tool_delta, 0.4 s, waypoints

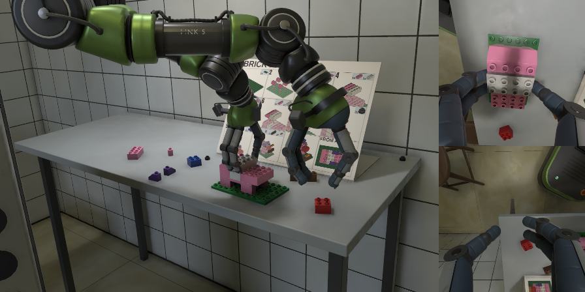R 152 265 624, 0 100 -1, -83 1 56, 33, tips 0 -26 146, 12 24 147, -12 24 147. L 42 328 886, -2 100 -1, 67 1 75, 57, tips 0 35 144, 12 -40 146, -12 -40 146. Base. Camera 1138, -2 31 95, 100 6 0

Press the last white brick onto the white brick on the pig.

R499499500500500500501t500500500i500500500m500500500 L502500500500500500486t500476494i500522496m500522496
